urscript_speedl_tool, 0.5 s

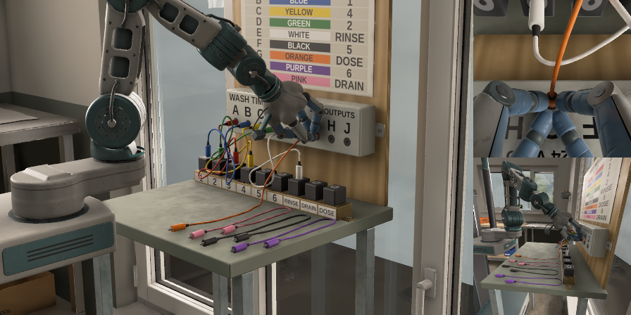R 161 356 1770, 56 65 51, -14 -54 83, 8, tips 0 -18 155, 17 0 155, 0 9 153, -9 0 153. Base. Camera 523, -1 23 97, 100 2 0

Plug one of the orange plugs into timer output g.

speedl(in_tool([-0.002, 0.002, -0.021, 0.00, 0.00, 0.00]), a=5)
rq_move(207)
set_thumb([0.000, -0.037, 0.019])
set_index([0.056, 0.000, 0.029])
set_middle([0.000, 0.060, 0.028])
set_ring([-0.060, 0.000, 0.028])
set_base([0.000, 0.000, 0.000])
